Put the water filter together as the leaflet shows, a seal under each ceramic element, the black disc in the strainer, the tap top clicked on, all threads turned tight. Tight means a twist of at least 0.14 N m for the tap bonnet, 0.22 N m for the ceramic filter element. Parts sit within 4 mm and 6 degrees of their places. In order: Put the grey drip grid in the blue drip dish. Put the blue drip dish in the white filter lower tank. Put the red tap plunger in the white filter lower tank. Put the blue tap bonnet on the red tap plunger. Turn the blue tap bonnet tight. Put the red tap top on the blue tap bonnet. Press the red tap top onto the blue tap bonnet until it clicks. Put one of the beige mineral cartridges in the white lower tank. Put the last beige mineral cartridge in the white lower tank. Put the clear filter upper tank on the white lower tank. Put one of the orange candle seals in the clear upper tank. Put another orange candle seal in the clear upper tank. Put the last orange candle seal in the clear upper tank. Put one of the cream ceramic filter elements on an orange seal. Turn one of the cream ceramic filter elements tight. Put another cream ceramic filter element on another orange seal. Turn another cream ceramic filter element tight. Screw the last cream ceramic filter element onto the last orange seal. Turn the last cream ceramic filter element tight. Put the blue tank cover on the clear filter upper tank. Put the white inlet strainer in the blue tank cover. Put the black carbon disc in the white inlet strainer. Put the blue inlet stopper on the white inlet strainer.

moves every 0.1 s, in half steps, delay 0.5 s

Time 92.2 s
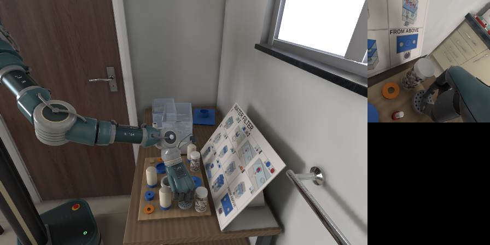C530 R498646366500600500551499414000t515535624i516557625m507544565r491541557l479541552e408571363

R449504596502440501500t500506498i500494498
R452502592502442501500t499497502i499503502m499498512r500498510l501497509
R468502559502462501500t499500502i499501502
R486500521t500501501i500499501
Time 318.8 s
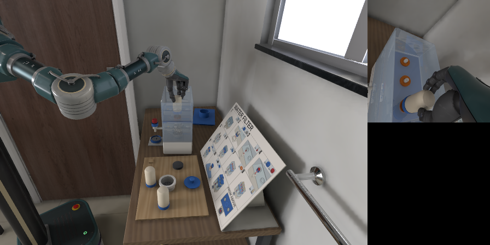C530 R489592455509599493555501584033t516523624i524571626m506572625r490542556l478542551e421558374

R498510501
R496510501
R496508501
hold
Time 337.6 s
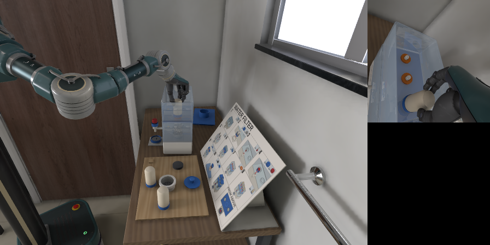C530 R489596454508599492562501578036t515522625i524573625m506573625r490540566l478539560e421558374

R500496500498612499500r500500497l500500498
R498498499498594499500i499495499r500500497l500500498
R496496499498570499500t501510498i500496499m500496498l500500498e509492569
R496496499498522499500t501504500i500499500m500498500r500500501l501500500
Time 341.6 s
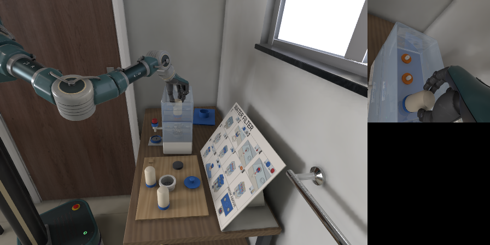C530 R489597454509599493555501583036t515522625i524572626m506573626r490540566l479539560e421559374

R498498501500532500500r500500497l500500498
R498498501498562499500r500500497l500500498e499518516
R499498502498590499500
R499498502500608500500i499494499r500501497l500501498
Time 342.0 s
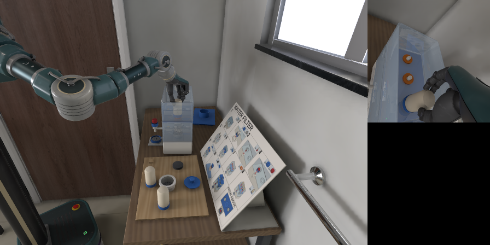C530 R489597454509599494555500584034t515524624i524572625m507573625r490540563l479539557e421559374

R499498502501618498500
R500498500499620498500
R500498500498620499500t502514497r499501498l500501499
R499498498498604499500
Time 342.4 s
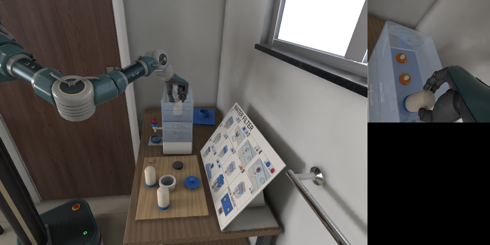C530 R489597454506599491578501562033t514524624i524572625m507572625r490540560l479540554e421562378

R497498497498580499500t502512497i499495499m499494499
R496498499498532499500t501506499i500498500m500497500r501500500
R496498499498480501500t500499500i500501500m501500500r501499501l500499501
R496498499498434501500m501501500e498496435
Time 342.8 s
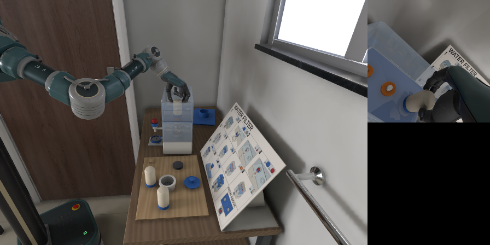C530 R489597455497599490596500472033t514524624i524572625m507572625r490541557l479541552e424567397

R496498499500402500500t499498500i500501500m500502500
R494498500500384500500t499498500i500502500m500503500
R494500500500378500500t499498500i500503500
R494498500502382501500i500501500m500501500
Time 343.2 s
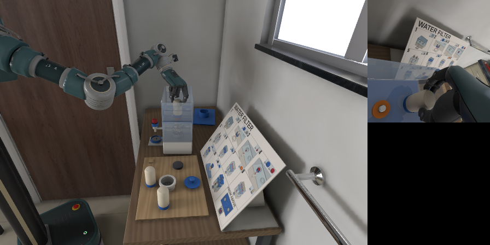C530 R489597455495599491583499444034t514523624i524572625m506573626r490541556l478542551e424567405

R496498501502390501500t501502500m499499500r500499504l501499504
R496496501502406499500t501505500i500495500m499495500r499500509l501498507
R498496501502428499500m500495500
R498496499502468499500t500501500i500495500m500495500l500500504e500490492
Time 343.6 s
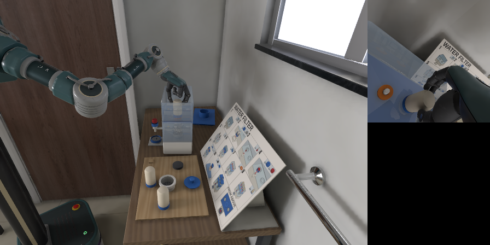C530 R489597454502599488597500523040t514520625i524575625m507576625r491540557l478541552e422565384

R498498501502512501500t500505499i500499500m500499499r500500501l500500501
R498498501500554500500t500511497i499498499m500497498r500500497l500501498
R498498501500586500500t500516496i499497499m500496498l501500497e503524532
R499498502500608500500t501514497i499496499m500495498r500500497
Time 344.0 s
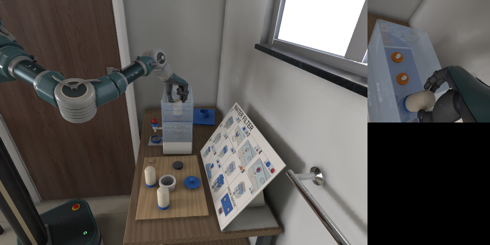C530 R489597454508599491565501576036t515522625i524573625m506573626r490540563l479539557e421561375

R501498502501618498500i499494499m500493498r500500497l501501497
R501498502499620498500l501500498
R500496500498620499500r500500497l500500498
R498496499498606499500r500500497l500500498
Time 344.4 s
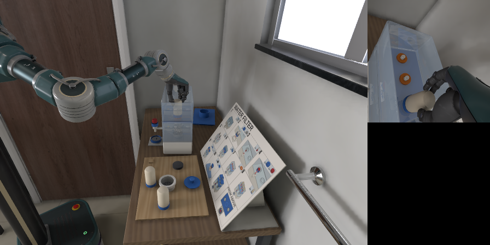C530 R489597454507599491577501564034t515523624i524572625m506573625r490540564l479539558e421563378

R496496499498584499500
R494496498498538499500t501506499i500498500m500497500r500501500
R494496498498486499500t500499500i500501500m500499500r500500502l500500501
R496496499498438499500m500501500e498496437
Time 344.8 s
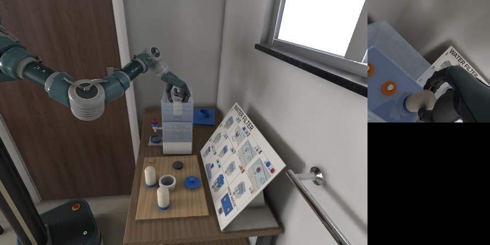C530 R489597455499599490599500485034t515523624i523572625m507572625r490540561l479540555e423568397

R496498499500404500500t499498500i500501500m500502500
R496498501499386502500t499498500i500502500m500503500
R494500500499380502500
R496498501502382501500m500500499
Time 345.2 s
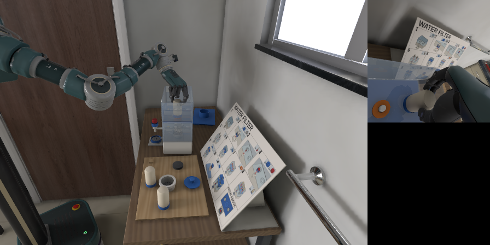C530 R489597455495599491583499443034t515523624i524572625m507573625r490540559l479540553e424568405

R496498501502386501500t500498500r500500502l501500502
R496496501502404499500t500504500i500495500m500495500r500500505l500499505
R498498499502428499500
R498498501l500500503e501488490
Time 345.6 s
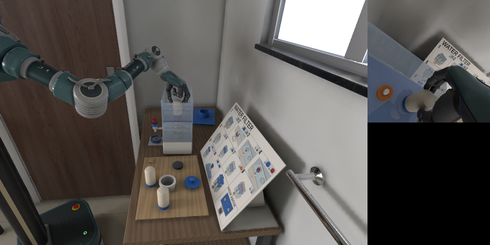C530 R489597454501599488600500510039t515520624i524574625m507575625r490540561l478540555e422566385

R498498501502506501500i500499500m499500500
R498500501502548501500t500509498i500498499m500499499r500501499l501501499e499512510
R498500501500584500500t500514497i499495499m500496498r500500497l501500497
R497498503500606500500t502513497l501500497
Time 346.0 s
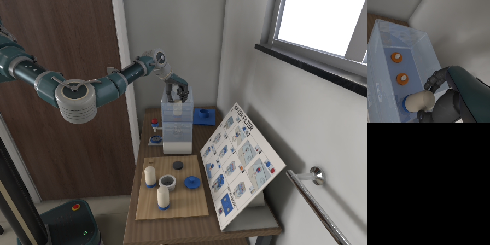C530 R489597454509599492562501578036t515521625i524572625m507572625r490540565l478539559e420562376

R499498504501616498500t502513498i499493499m500493499r500500497
R501498502501620498500r500500497l500500498
R500498500498622499500l500500498
R498498499498610499500t503513497m499495498r500500497l500500498
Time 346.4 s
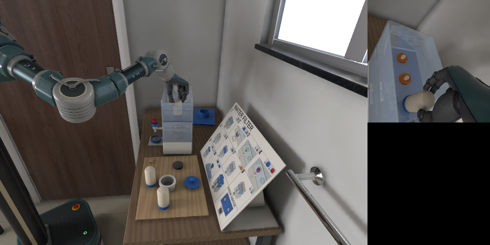C530 R489597454507599491576501565035t514522624i524572625m506572625r490540565l479539559e421563378

R498498501498586499500r500500497l500501498
R496498501t502507499i499497499m500497499r500500499l500500499
R496496501498492499500t500499500i500499500m501500500r500500502l500500501
R496498499498444499500i500501500m501500500r500500502
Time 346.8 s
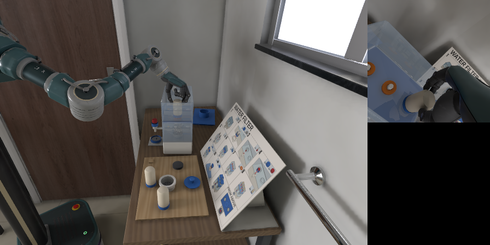C530 R489597454498599490597500476033t514522625i524571625m507571625r490540561l479539555e423568396

R496498501500406500500t499498500i500501500m500501500
R494498500500386500500t499498500i500502500m500502500e490488393
R494498500500380500500t499497500i500503500m500503500
R494498500500382500500t500497500i500503500m500503500
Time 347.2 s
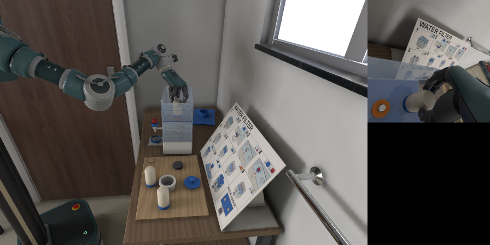C530 R489597455495599491582499443034t514523624i524572625m506572625r491540559l479540554e423569406

R496498501502388501500r500500501l500500501
R496496499502404501500t501506500i500495500m500495500r499500505l500499505
R498498499502426499500m500495500
R498496499502460499500i500495500m500495500
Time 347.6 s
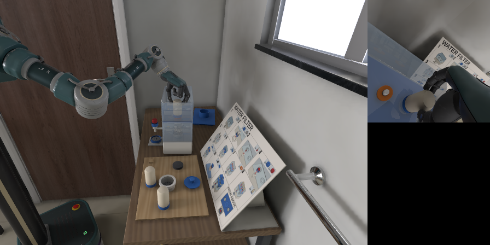C530 R489597454501599488600500508039t514520625i524573625m506573625r491540561l479540555e421567386

R498496501502504501500i500499499m500500499
R498498501502544501500t500508498i499497499m500498499r500501499l501501498
R498500501500578500500t501513497i499495499m500495498r500500497
R498498501500600500500t502513497l501501497
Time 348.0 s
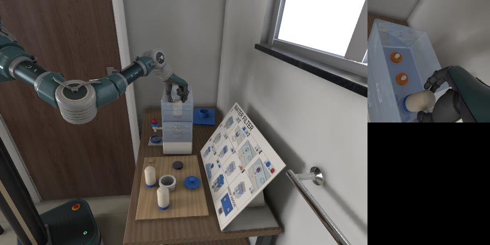C530 R489597454509599492563501578036t515521625i524572626m506573625r490540565l478539559e420563376

R499498504500612500500i499493499m500493499r500500497l501500497
R499498502501618498500i499492499r500500497
R499498502498622499500t502512498l500500498e519510608
R498498499498614499500t502513497i499494499r500500497l500500498
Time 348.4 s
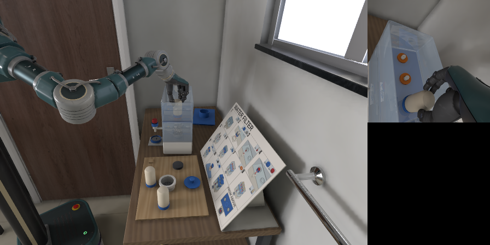C530 R489597454506599491580501560034t514523624i524572625m507572625r490540564l479539558e420564378

R498498499498592499500
R496498499498562499500t502514497r500501497l500501498
R496496499498530501500
R496498501498510501500
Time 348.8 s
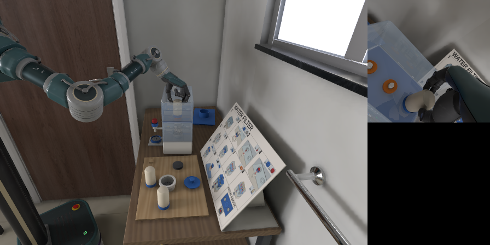C530 R489597455499599490600500492033t514523624i524571625m507571625r490540561l479540556e423568395

Rr500501498l500501498
hold
R496498501500492500500t501508499i500496499m500497499r500501499l500500499
R496496501500472500500t500501500i500499500m500499500r500500501l500499501
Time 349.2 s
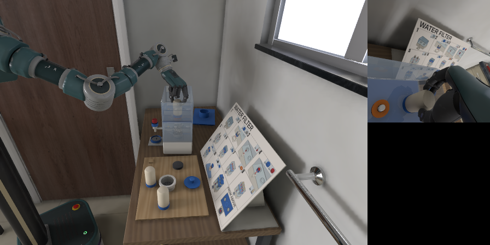C530 R489597455494599491579499438033t514523624i524571626m507571625r490540558l478540553e424568409

R496496501500448500500t500499500i500501500m500501500r500499501
R496498499500420500500t499499500i500501500m500502500r500499501
R496498501502400501500t499498500i500502500m500502500e491492402
R494498500502392501500t499498500i500503500m500503500
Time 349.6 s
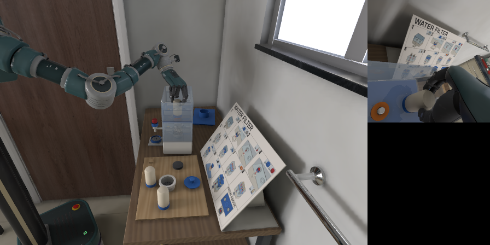C530 R489597455494599491579499438034t515523624i524571626m507571625r490542556l478541551e424568409

R494498498502392501500t500497500
R496500499502392501500r500500502l501500502
R496498501502400501500t501505500i500494500m500494500r500500509l501499507
R498496501502422499500t501506499i500497499m500497499r500500508
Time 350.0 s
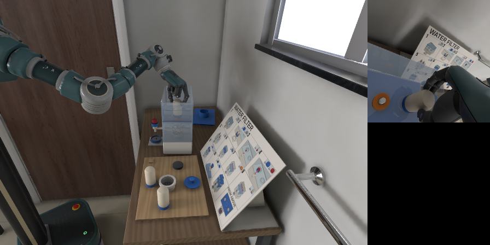C530 R489597455498599488597499478037t515521625i524573626m507573626r490541557l478540552e423568394

R498498499502448499500t500502500i500498500
R498498499502474501500t500502500i500498500m500498500
R498498499t499507499i499496500m500496500r500500499
Rt500512498i499493499m500494499r500500497l500500497
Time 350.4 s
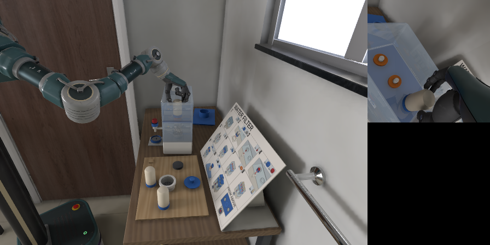C530 R489597454506599490580501560041t515519625i524574626m507575626r490540560l478540555e420564378

Rt500515497i499493499m500494498l501500497
Rt500514497r500500497
Rt500516496i499492498m499493498r500500497l501501498
R498498499500506500500t501526492i499487496m499488496l500500498
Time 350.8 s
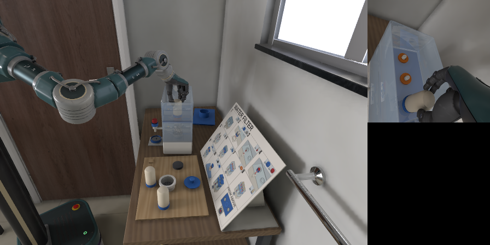C530 R489597455508599492563501578036t516521625i524572626m507572625r490541566l479539559e420562376

R498498499500514500500t503535487i498482495m499483494r500500497l500500498
R498498501501524498500t503535487i498482495l500500498
R498498501501532498500t504535487m500483494r500501497l500501498
R498498501500538500500l500501498
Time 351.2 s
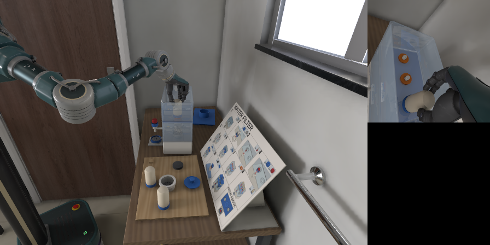C530 R489597455508599493563501577034t516522625i524571626m507571625r490540562l479539556e420562376

R498498501498538499500i497482495l500501498
R498498501498538499500r499501498
R498498501500538500500
R498498501500538500500e506502521
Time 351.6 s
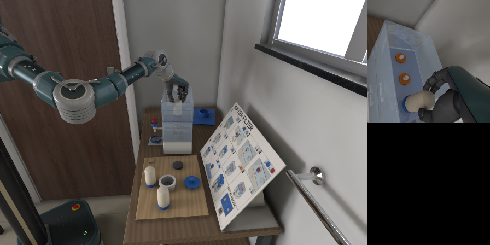C530 R489597454508599492573500569032t514524624i524570625m506571625r490540559l479540554e420563376

R498498501500538500500
R498498499498538499500
R496498499498538499500
R496498499500538500500
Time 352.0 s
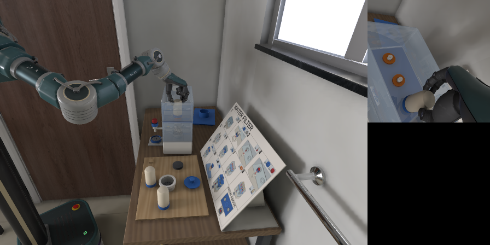C530 R489597455505599490590500543032t514524624i524570625m507571625r490542556l478541551e421565380

R498498501500538500500
R498498501500538500500
R498498501498538499500
R498498501498536499500
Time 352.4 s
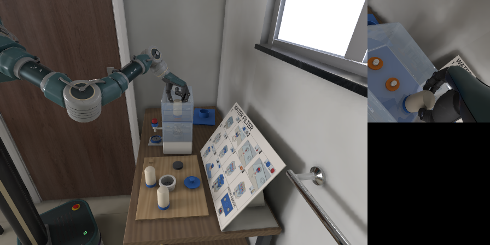C530 R489597455502599489599500516032t514524624i524570625m507571625r490542556l478541551e422566386

R496498499500536500500
R496498499500538500500
R496498499500538500500
R496498499500538500500
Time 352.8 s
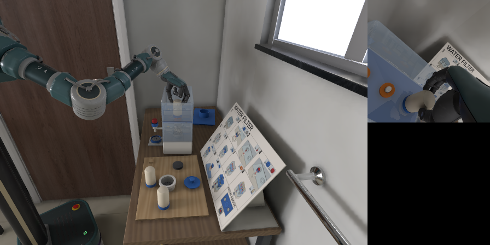C530 R489597455499599489599499488032t514524624i524570625m507571625r490542556l478541551e423568393

R496496499500538500500t507535486m499482493r500501499l500501500
R496498499498526499500
hold
hold
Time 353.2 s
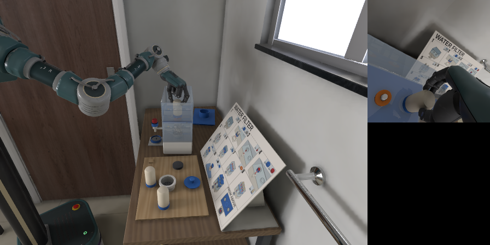C530 R489597455497599490592499462032t513524624i524570625m507571625r490542556l478541551e423569401

R498496499500498500500t507530490i498484496m499484495
R498496501500492500500t503513497i499493498m499493498
R498496501500478500500t499500500i500501500m500501500
R498498501500462500500t499499500e500496463
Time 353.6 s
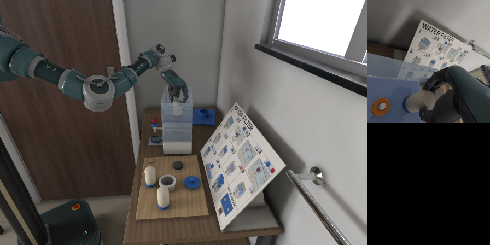C530 R489597455495599490584499446032t513524624i524570625m507571625r490543556l478542551e424568406

R496498501500436500500t499499500i500502500m501502500
R496498499499414502500t499499500i500502500m500502500
R494498498501402502500t499496500i500504500m500504500r500500501
R494500500502398501500t500495500i499504500m500504500r500499502l500500503
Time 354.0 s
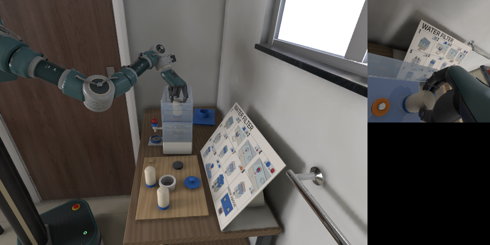C530 R489597455496599490586499450033t514523624i525570625m506571626r490543556l478542551e423569404

R494500500502398501500t501497500i499502500m500502500r500498506l501498505e489474424
R496498501502402501500t502505500i499496500m500496500r500498509l501497508
R498496499502420499500t502507500i500492500m499489500
R498498499502442499500i500495500m499494500
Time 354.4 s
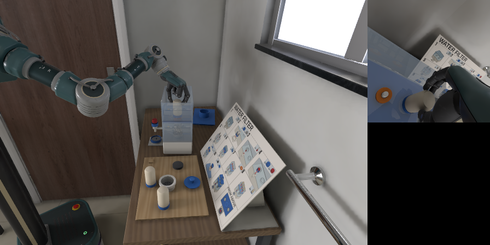C530 R489597454500599488600500507039t513520625i525574625m507574626r490543556l478542551e422567389

R496498501502468499500t500501500i500499500m500494500
R496498501t499506499i500497499m500498499
Rt498511498i499495499m500496498r500500498l500500498
Rt498515496i499493498m500494497r500500497l501500497
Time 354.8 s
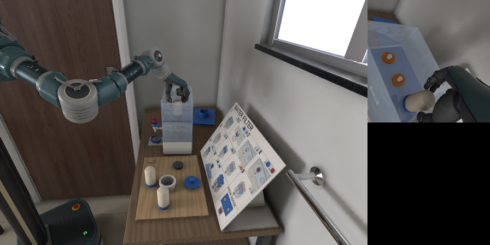C530 R489597454506599490577501564040t514519625i524573626m507574626r490540563l479539558e420562376

Rt498514497
Rt498514497i500492499m500493498r500500497l501501497
Rr500500497
R495498503l500500498
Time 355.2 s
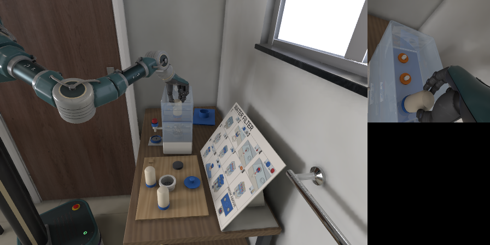C530 R490597454509599492563500577035t516521625i524571626m506570626r490540565l479539560e420562375

Rr500501497l500500498
hold
Ri499493498r500501497l500501498
R496498501
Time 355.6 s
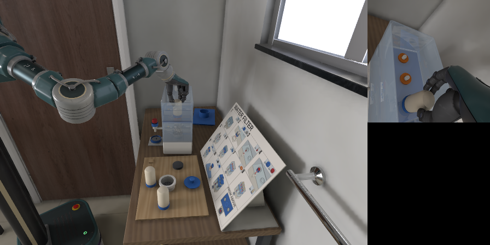C530 R489597454509599493563500577033t516522624i524571626m506570626r490540561l479540556e420562375

R496498501499500502500t499523494i498488497m500489496r500501499
R496498501499504502500t501534488i498483495m500484493l500501499
R496498501500510500500t501536487i498482495m500483493r500501499
R496496501501514498500i498481495m500483493l500501499
R498496501501516498500r500501499
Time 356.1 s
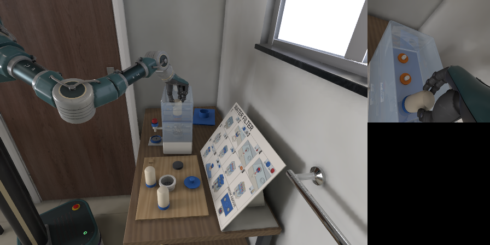C530 R489597455509599493563500577033t516522624i524570625m506570626r490541557l478541553e420562375

R498496499500518500500t503536487
R498496499498518499500
R498496499498518499500
R498496501500518500500t507536487i497484495
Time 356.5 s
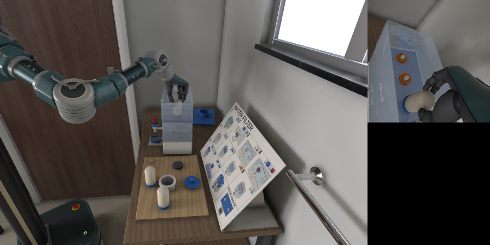C530 R489597455508599492568500573032t514523624i525569625m506570625r490542557l478542552e420562375

R498496501500516500500t509535487
R498496501500516500500t510534488i497485495
R498496499498518499500t510533489i497486496m499484494
R496496499498516499500
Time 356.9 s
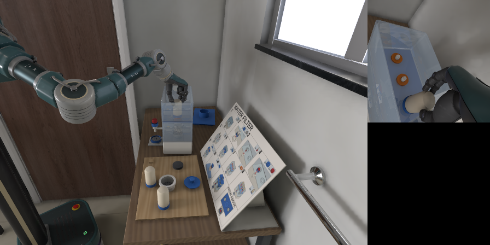C530 R489597455507599491577500564031t510523624i525568625m506570625r490543556l478542551e420563377

R496496499500512500500t511532489
R498496499500508500500t512531490i497487496m499485494
R498496499498508499500t513530490
R498496499498508499500t513530491i497488496m499486495
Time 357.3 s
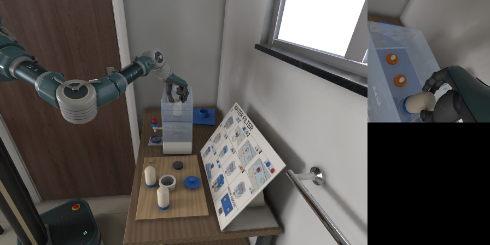C530 R489597455506599490585500553031t509522624i525568625m507570625r490543556l478542551e420564378

R496496499500508500500t513529491
R496496499500508500500t513533489i497486496m499484494
R498496499500508500500t513532489
R498496499500508500500t513535487i497484495m499483493
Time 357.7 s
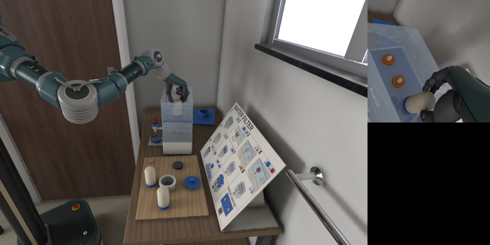C530 R489597455505599490587500549032t510522624i525568625m507570625r490543556l478542551e421564379

R496498501500498500500t514536487
hold
hold
hold
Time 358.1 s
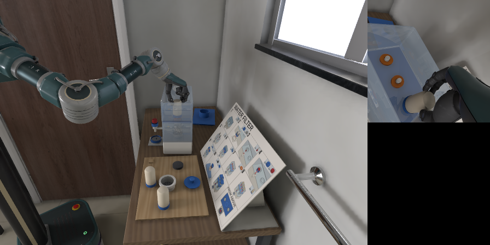C530 R489597455505599490589500545032t511522624i524568625m507570625r490543556l478542551e421564380

hold
Rt508521495i498491498m499490497
R498498499500500500500t501502500i500499500m500499500
Rt500499500i500501500m500501500
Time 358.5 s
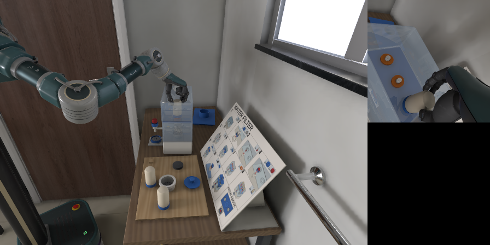C530 R489597455505599490588500547032t512522624i525568625m507570625r490543556l478542551e421564379

R496498499t500499500i500502500m500501500
Rt501499500i500502500m500502500
R496496501t501498500i500502500m500502500
R498482501t502493500i499508500m500507500r500498502l500499501
R498466501500502500500t502495500i499507500r500499504l501497503
R498446501t502498500i499504500m499503500r500497505l500499503
R495432496t502500500r500499507l501499506
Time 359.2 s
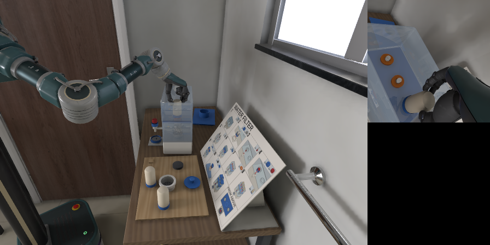C530 R489597455505599490588500547037t511520625i525571625m507572626r490543556l478542551e421564379

R484434470500488500500t501498500i500503500m499503500
R470450439501472502500l501499504
R458474407503458503500r500500502
R451496390503450505500
